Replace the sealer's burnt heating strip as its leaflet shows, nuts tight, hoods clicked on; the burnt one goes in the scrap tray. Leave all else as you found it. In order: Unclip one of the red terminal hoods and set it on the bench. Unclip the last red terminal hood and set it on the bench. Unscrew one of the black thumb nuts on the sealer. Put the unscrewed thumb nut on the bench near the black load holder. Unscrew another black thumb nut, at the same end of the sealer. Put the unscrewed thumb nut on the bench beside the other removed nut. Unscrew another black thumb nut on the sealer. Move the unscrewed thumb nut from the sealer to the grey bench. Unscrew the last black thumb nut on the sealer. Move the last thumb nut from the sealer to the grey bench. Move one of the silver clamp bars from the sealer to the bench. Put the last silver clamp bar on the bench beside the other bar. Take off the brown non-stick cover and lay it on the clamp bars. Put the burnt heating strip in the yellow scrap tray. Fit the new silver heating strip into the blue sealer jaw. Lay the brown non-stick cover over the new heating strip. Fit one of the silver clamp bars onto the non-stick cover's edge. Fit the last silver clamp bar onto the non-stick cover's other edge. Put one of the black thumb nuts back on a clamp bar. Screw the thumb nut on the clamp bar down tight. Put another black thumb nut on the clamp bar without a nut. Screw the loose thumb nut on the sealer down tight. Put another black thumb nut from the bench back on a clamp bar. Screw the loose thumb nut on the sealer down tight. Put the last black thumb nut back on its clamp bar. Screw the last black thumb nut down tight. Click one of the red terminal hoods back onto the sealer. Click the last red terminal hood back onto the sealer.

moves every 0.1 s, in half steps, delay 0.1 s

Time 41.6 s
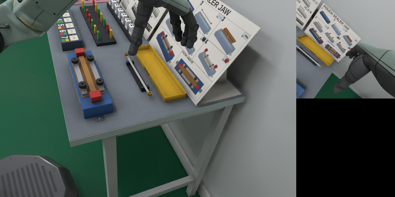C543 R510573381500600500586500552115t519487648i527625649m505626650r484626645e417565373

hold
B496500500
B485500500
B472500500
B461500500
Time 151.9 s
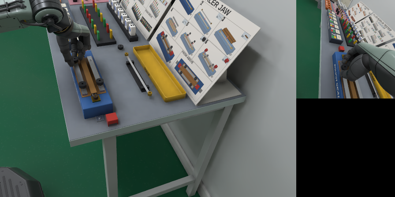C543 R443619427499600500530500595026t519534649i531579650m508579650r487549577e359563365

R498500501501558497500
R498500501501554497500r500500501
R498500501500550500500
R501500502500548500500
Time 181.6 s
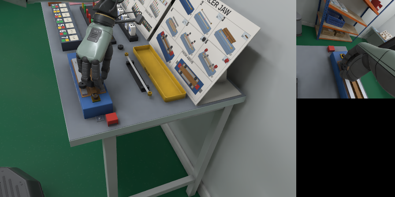C543 R469619401500600500460500408024t519534649i531577650m508578650r487548579e404540391

Rt501506498i499496498m500497498
R500500500t502514495i498492497m500494497r500501497
Rt502518494i498490497m500492496r500500496
Rt502521493i498489497m500490496
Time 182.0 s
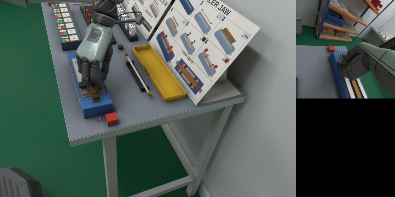C543 R469619401500600500460500408017t519538648i531574650m508575649r487548579e404540391

Rt503528489i498484494m499486494r500500497
Ri498485494m499487494r500500497
Rt503527490m499487495r500500497
R500498500500496500500t502523492i497488496m500489496r500501497
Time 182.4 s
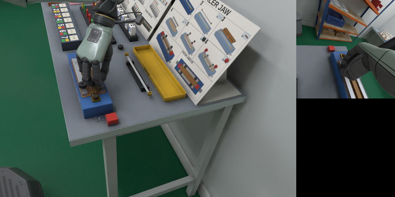C543 R469619401500600500460500408014t520540648i531572649m507574649r487548574e404540391

R500498500500470500500t501516495i498491497m500492497r500501497
R498498501500440500500t501514496i498492498m500493498r500501497
R498498501500424500500r500501497
R497498499499420498500m500493497
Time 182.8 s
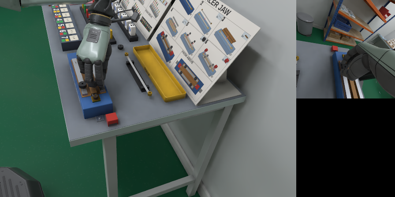C543 R469619401499600500483500401015t520539648i531573650m508574649r487549570e397545389

R497498499501420497500r500501498
R497500499502420499500
R497500499499420498500t500513497i499492498m500495498r500502499
R497498499499420498500t500512497i499493498
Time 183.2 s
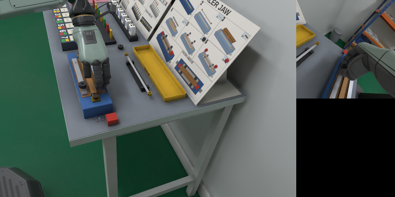C543 R468619401499600500543501410015t520539648i531573650m508573649r487551568e379556380

R499498498502422499500t500511497
R499500498502426499500t499509497i499494498m500496498
R499500498501432497500t499507498i499495499m500497499
R499500498502436499500t499506498i499496499
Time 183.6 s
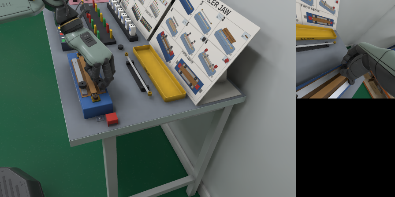C543 R468619401499600499587501450016t520538648i531573650m508574650r487552567e365561370

R499500498502440499500t499507498i499495499
R499500498502444499500i499495498
R499500498502446499500
R499500498502448499500
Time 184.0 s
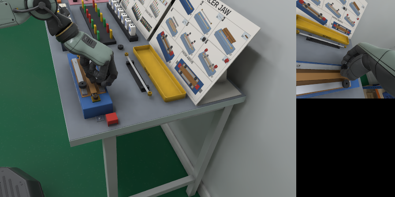C543 R468619401500600499600500495017t519538648i531574650m508574650r487552567e358563365

R501500497502450499500t500509497i499494498m500496498
R501500497503452501500t500511497i499493498m500495498
R501498497501452502500t500513496m500494497
R501498497501450502500t500515495i498491497m500493497
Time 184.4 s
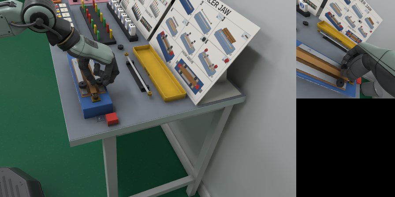C543 R468619400500600499594500533016t519538648i531573650m508574650r487552567e358563363

R501500497503446501500
R501500497503444501500
R502498499501440502500t501516495i498490497m500492497
R502498499501436502500t501517495i498489497
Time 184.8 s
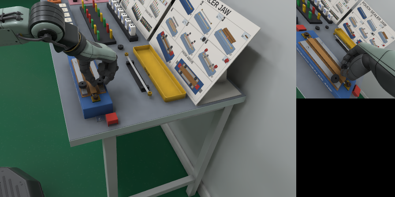C543 R468619400501600500573500568015t519539648i531574650m508574650r487552567e364562363

R502500499501432502500
R502500499501426502500i498490497
R502500499499422503500t501516495
R503500498499420503500t500514496i499492497m499493497
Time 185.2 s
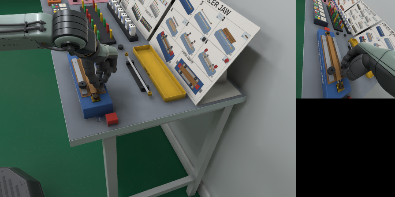C543 R468619400501600500528500596015t519539648i531573650m508574650r487552567e378558362

R503500498499418503500t500513496m499494497
R503500498499416503500t500512497i499493498m500494498
R502498499499418503500t500513497i498492498m500494498
R503498501499420503500t501515495i498491497m500493497
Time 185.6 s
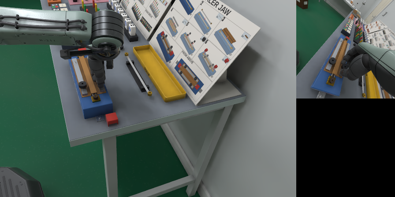C543 R468619400501600500466501594015t519539648i532573650m508574649r487552567e399549365

R503500501499424503500t500514496
R503500501499428503500t500512497i499492498m500494498
R500498500498446501500t500511497m500495498
R500498500498474501500m500494498
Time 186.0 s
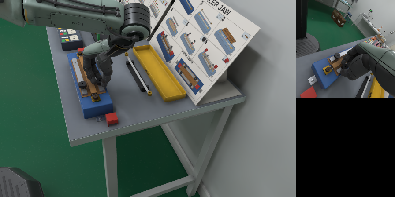C543 R469619400500600501419500559015t519539648i531574650m508574649r487552567e417535372

Rt500510497i498493498m500495498
Rt500508497i498494498m500496498
R500500500500500500500t500507498i498495498m500497499
Rt500506499
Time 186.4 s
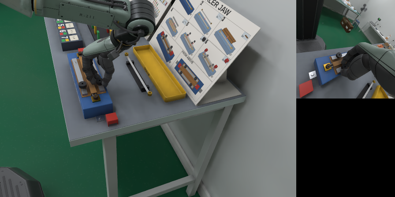C543 R469619400500600500413500549016t519539648i531573650m508574650r487552567e419531374

R501500497t500509497i499494498m500495498
Rt500505499i500497499m500498499
Rt500500499i500499500m500499500
Rt500499500i500501500m500501500
Rt500499500
Rt500499500i500501500m500501500
Rt500498500i500501500m500501500
Rt500497500i500503500m500503500
Rt500499500m500503499
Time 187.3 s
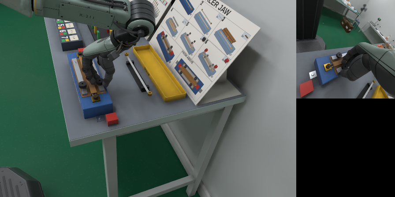C543 R469619400500600500413500549021t519536648i531576650m508577650r487552567e419531374

Ri500501500
Rt501500500i500502500m500500499r500498504
R500500500500516500500t501499501i500501500m500499501r500498506
R500500500500546500500r500499506
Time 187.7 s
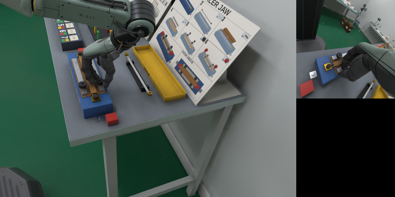C543 R469619400500600500414500551024t519535648i531579650m508579649r487551569e419531374

R497500499500566500500m500500501r500499507
R496498498502574499500r500499506
R499500498502578499500r500498505
R498502501500582500500
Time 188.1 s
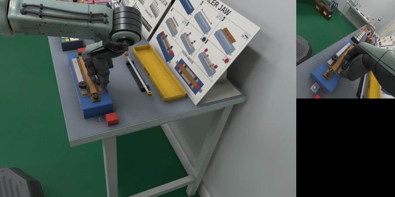C543 R469619399500600500449500586026t520534649i531579650m508579650r487549578e407543367

R498502501500584500500
R497500499502584499500r500500501
R497500499501582497500
R497500499501578497500
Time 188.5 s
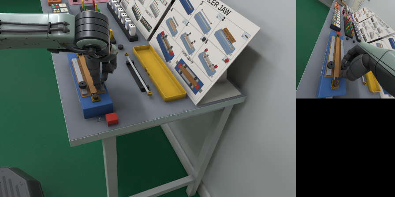C543 R468619400499600499511501599026t520534649i531579650m508579650r487548579e388555363

R498500501502576499500
R499500503502570499500
R499502503499566498500
R498502501499562498500
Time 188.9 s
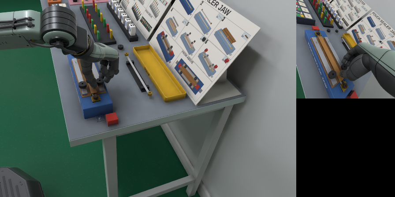C543 R468619400499600500563500578026t520534649i531579650m508579650r487548580e370561362

R498500501499558498500
R498500501499554498500
R499500503499552498500
R501500502499550498500
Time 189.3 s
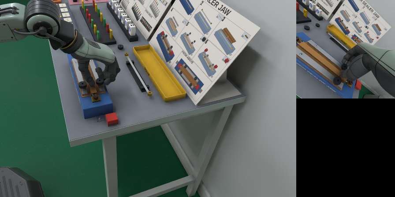C543 R468619400499600500590501543026t520534649i531579650m508579650r487548580e360563363

R501500502499548498500
R501500502499550498500
R499500503499550498500
R499500503500552500500
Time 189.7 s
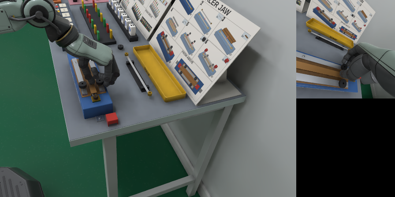C543 R468619400500600500600500506026t520534649i531579650m508579650r487548580e357563364

R501500502498554501500
R501500502498558501500
R501500502500562500500
R501500502500568500500
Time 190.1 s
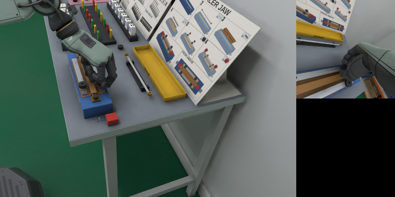C543 R468619401500600501593500463026t520534649i531579650m508579650r487548580e361562367

R501500502498572501500
R502500503499574503500
R502500503499578503500
R503500501499580503500
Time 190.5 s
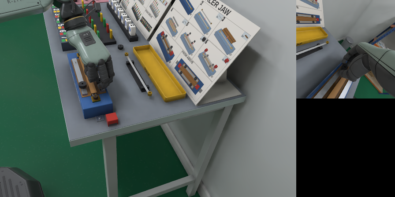C543 R468619401501600501559500419026t520534649i531579650m508579650r487548580e372559375

R503500501499580503500
R501500502499580503500
R501500502499580503500t500503500i499496500m500497500
R502498499501580504500t500502500i499497500m500498500
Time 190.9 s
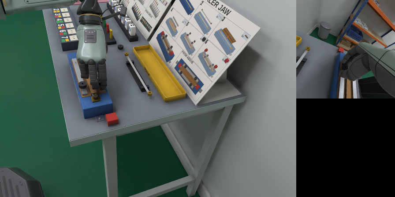C543 R469619401502600500500500400026t520534649i531579650m508579650r487548580e389551386

R502498499501570504500t501511497i499494498m500495498r500500499
R500498500501540502500t502524492i499488496m500489495r500500496
R499498498501514502500t503534487i498483494m499484493
Rt504533486i498483494m499483493r500500496
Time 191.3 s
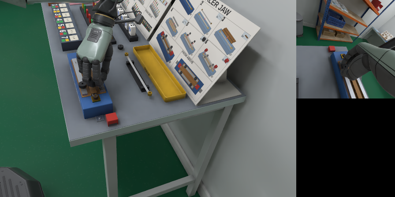C543 R469619401501600500460500408015t520540648i531573649m508575649r487548577e403540391

Rt504533486r500500497
R499498498501492502500t503529488i497487496m500487495r500500497
R499498498501462502500t502526490i497489496m500489495r500500497
R497498499500434500500t502522492i498491497m500490496r500501497
